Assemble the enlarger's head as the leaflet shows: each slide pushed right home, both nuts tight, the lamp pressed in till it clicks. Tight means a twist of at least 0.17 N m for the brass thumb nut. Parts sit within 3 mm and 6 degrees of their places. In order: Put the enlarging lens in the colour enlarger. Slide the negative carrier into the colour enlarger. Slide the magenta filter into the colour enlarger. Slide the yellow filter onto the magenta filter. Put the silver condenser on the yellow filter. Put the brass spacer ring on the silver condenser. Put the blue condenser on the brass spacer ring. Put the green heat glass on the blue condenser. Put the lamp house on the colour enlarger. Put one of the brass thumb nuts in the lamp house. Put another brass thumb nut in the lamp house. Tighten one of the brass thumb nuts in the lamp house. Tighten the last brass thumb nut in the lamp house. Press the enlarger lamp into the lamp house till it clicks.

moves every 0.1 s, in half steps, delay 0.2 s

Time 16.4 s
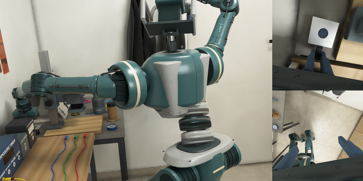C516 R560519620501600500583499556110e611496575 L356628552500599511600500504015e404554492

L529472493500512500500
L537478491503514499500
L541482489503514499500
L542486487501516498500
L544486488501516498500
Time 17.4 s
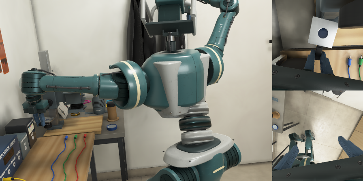C516 R560519620501600500583499556110e611496575 L376618547503599514597500478015e405548472

L578474480503534499500
L580472481502536497500
L580472481502536497500
L580472481502538497500e509496472
L577472481502538497500e507498478
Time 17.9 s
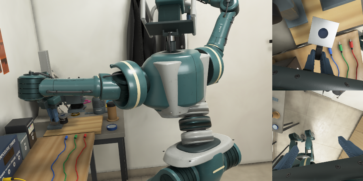C516 R560519620501600500583499556110e611496575 L399610541508599514584501446015e407549460

L575472485502538497500e505500484
L572474485499538497500
L568474488501538498500
L565474488502538497500
L561474488501538496500
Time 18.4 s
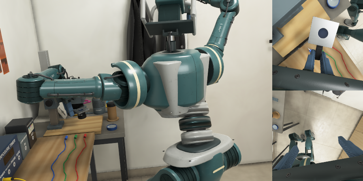C516 R560519620501600500583499556110e611495575 L418603537514598511562500421015e409549456

L560476489499538497500
L556476491501538498500
L553478492502538497500
L551478495501538496500
L548480496499536497500
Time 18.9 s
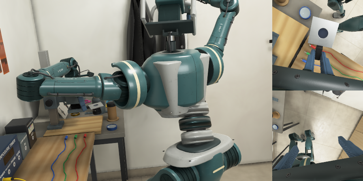C516 R560519620501600500583499556110e611495575 L434596534519598506529501404015e408546458

L544480495499538497500
L540480498499538497500e498474528
L539482499501538498500e500472529
L538482501501538498500
L535484502499536497500
